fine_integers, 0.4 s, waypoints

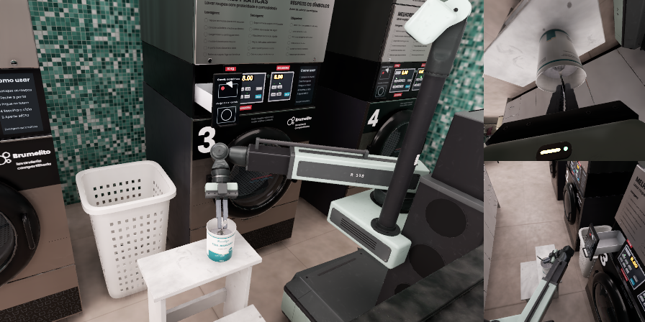R 275 584 640, -63 25 -74, -37 -93 0, 7. Camera -522 1054 1331, 75 -50 -43, -52 -85 8
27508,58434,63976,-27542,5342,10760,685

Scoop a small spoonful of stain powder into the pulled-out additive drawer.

26765,58868,62011,-28364,5489,9023,39
